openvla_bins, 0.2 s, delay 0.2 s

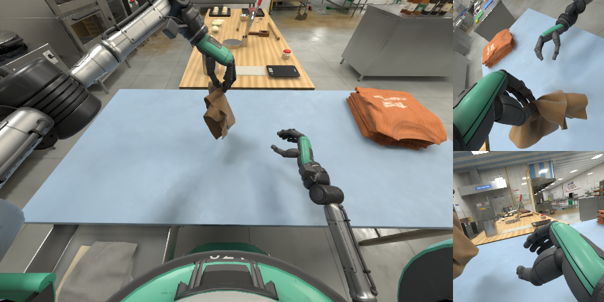R 183 -36 533, -58 -26 77, 49 -87 8, 36, tips 15 21 125, 21 72 126, 4 72 126, -12 73 122, -28 75 109. L -18 -206 488, 0 61 79, -99 -10 8, 1, tips 16 -43 123, 21 -59 125, 4 -57 125, -13 -53 122, -28 -54 109. Base. Head 0 48. Camera 1335, 0 -61 -79

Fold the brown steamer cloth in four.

117 130 130 120 119 143 94 128 128 128 128 128 128 128 128 128 128 128 128 128 128 128 127 123 126 128 128 128 0 128 128 128 128 128 128 128 128 128 128 128 128 128 128 128 128 128 128 128 128
